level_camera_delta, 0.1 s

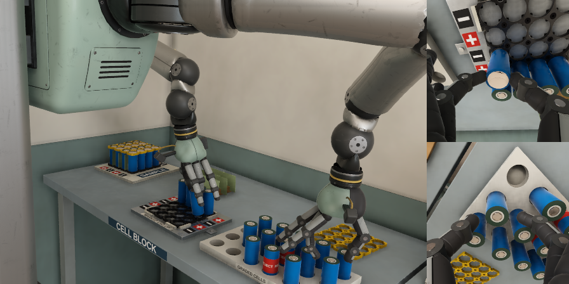R 260 419 802, -4 100 0, -100 -4 3, 46, tips 0 -33 145, 23 103 129, 0 31 147, -23 103 129. L -28 414 1113, 19 98 5, -47 4 88, 25, tips 0 23 144, 23 -79 145, 0 -20 146, -23 -79 145. Base. Camera 511, 1 25 97, 100 -5 0

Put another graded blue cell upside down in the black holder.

R500500500500500500501t500500500i500500500m500500500r500500500 L502504501500500500485t500476489i500500500m500538480r500500500 B500500500
